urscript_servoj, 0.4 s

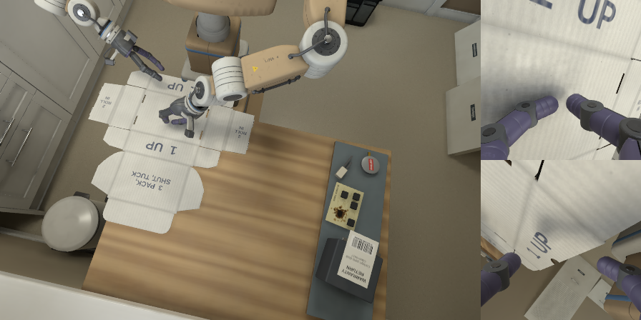R joints 35 61 -66 132 -37 -14 -82, 262 -117 859, 16 74 -65, -78 -31 -54, 67, tips 0 -44 146, 0 40 146. L joints 75 14 -90 83 -49 -4 -101, 420 -31 851, 8 -58 -81, 27 -77 58, 6, tips 0 13 146, 0 -10 145. Torso joints 493. Base. Camera 703 215 1547, -28 -2 -96, -21 98 5
servoj([0.6086, 1.0658, -1.1503, 2.3117, -0.6397, -0.2444, -1.4308]) # right
rq_move(119) # right
set_thumb([0.000, -0.044, 0.146]) # right
set_index([0.000, 0.040, 0.146]) # right
servoj([1.3131, 0.2490, -1.5750, 1.4463, -0.8532, -0.0649, -1.7598]) # left
rq_move(242) # left
set_thumb([0.000, 0.013, 0.146]) # left
set_index([0.000, -0.010, 0.145]) # left
set_torso([0.493])
set_base([0.000, 0.000, 0.0000])

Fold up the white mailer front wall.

servoj([0.6244, 0.9362, -1.2018, 2.1747, -0.5960, -0.3090, -1.4526]) # right
rq_move(121) # right
set_thumb([0.000, -0.042, 0.146]) # right
set_index([0.000, 0.041, 0.147]) # right
servoj([1.2957, 0.2401, -1.5881, 1.4156, -0.8341, -0.0626, -1.7845]) # left
rq_move(230) # left
set_index([0.000, -0.016, 0.148]) # left
set_torso([0.492])
set_base([0.000, 0.000, -0.0001])
